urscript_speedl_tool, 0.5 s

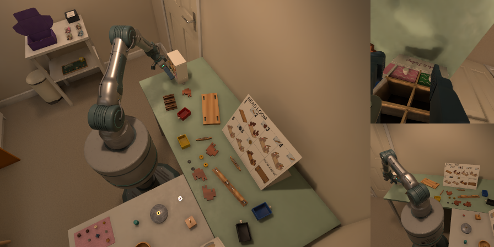R -238 1098 1234, 32 94 14, -44 1 90, 90. Base. Camera 1164, -8 82 56, 100 10 0

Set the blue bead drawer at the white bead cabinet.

speedl(in_tool([0.032, -0.104, -0.105, 0.15, 0.10, 0.07]), a=5)
rq_move(59)
set_base([0.000, 0.000, -0.002])
